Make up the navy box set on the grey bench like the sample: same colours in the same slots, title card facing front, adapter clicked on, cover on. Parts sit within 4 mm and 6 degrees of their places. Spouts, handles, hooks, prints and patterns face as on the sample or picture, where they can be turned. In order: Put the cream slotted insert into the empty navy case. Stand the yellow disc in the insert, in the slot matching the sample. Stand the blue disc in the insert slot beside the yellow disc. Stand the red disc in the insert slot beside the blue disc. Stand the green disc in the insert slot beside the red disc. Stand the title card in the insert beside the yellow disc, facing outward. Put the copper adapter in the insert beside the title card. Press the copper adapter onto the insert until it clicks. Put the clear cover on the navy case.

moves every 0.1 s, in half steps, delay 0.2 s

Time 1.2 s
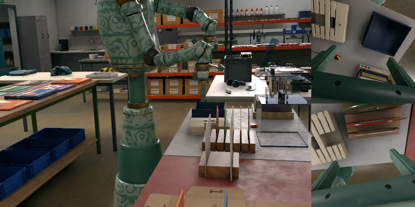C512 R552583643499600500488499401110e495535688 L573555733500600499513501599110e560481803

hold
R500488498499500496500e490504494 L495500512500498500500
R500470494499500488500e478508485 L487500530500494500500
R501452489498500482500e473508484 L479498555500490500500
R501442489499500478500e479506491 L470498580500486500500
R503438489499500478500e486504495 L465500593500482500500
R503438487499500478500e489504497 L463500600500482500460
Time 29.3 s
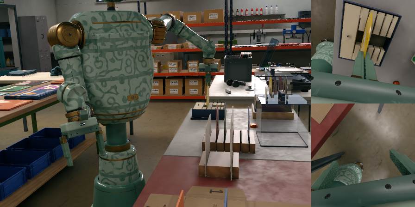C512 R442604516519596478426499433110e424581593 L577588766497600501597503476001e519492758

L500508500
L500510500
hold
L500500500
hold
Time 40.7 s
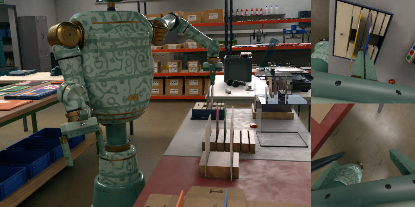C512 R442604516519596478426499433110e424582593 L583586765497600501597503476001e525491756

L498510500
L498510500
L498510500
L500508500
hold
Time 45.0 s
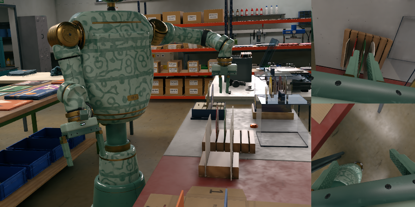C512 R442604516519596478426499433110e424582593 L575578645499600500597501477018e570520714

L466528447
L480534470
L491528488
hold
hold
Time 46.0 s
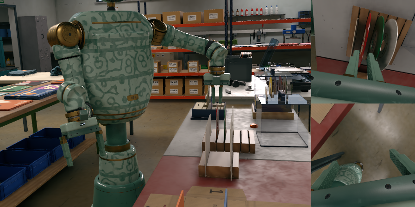C512 R442604516519596478426499433110e424581593 L566586629500600500597500476018e572530702

L500534500
L498522500
hold
hold
L500498500500498500482
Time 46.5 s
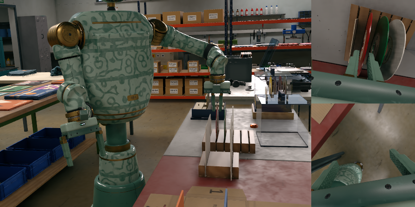C512 R442604516519596478426499433110e424581593 L566594630500600500597500476018e571533702

hold
hold
hold
L500496500
L498480500
L499458502
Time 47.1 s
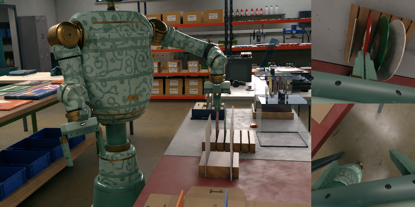C512 R442604516519596478426499433110e424581593 L566594629500600500597500477001e571533702

L499442502
L500432506
L503438522
L506450540
L511468567
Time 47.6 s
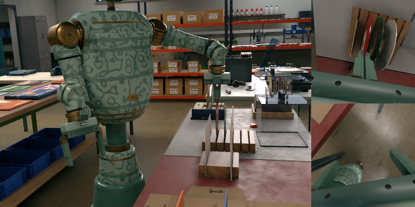C512 R442604515519596478425499433110e424581593 L566580631500600500597500477001e573525704

L514484591
L515496603
L518498605500500502500
L518498605
L518496605
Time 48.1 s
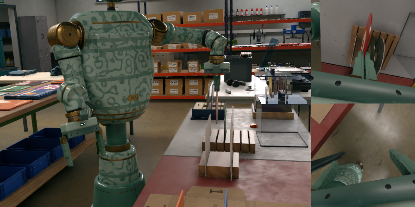C512 R442604516519596478426499433110e424581593 L570575653500600500597500477001e565509727

L516496607
L518498607
L518498607
L518496607
L516496607500500502500e438464532
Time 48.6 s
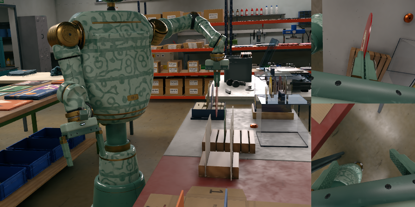C512 R442604516519596478426499433110e424581593 L575574682499600500597501476001e547487743

L516498605e441476529
L518498605e448482523
L518498607
L516498605
L516498605
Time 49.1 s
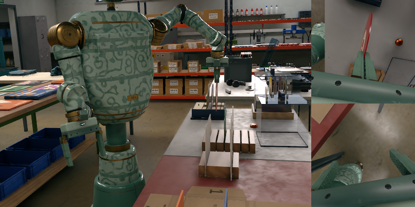C512 R442604516519596478426499433110e424581593 L580574711498600500597502476001e532480750

L518498607
L518498607
L516498605e483520513
L515500603
L516504597
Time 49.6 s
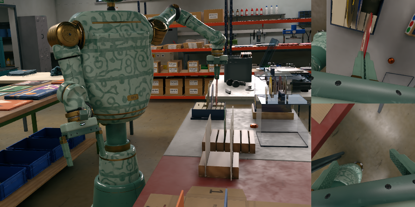C512 R442604516519596478426499433110e424581593 L585573740497600501597503476001e525482754

L515510585502500501500
L511520559
L506524533
L503516512
L500504502
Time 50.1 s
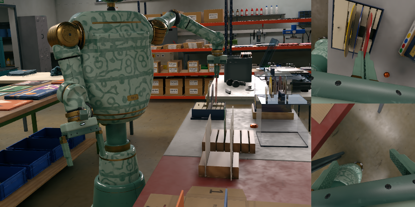C512 R442604516519596478426499433110e424582592 L589577762496600501597504476001e527489755

hold
hold
L500500500
L500504500
L502508500500502500500
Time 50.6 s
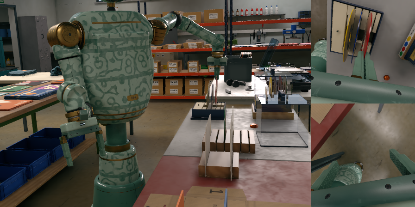C512 R442604516519596478426499433110e424582593 L589578763497600501597504476001e527489755

L502510500
L500510498
L498510499
L500510500
L500510500
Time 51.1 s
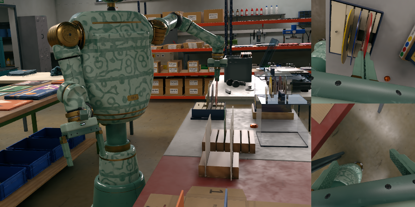C512 R442604516519596478426499433110e424582593 L589581763497600501597504475001e528490755

L500510500
L498510500
L498510500
L500510500
L500510500
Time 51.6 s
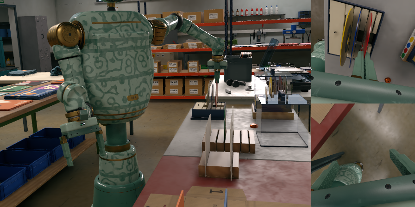C512 R442604516519596478426499433110e424582593 L589584763497600501597503475001e529492755

L500510500
L500510500
L498510499
L498510500
L498510500
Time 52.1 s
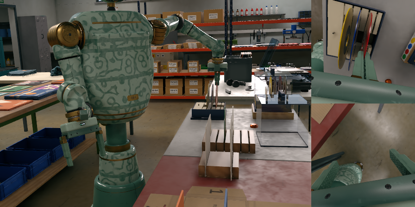C512 R442604516519596478426499433110e424582593 L589587763497600501597503475001e530493755

L500510500
L500510500
L498508500
L498504500
hold
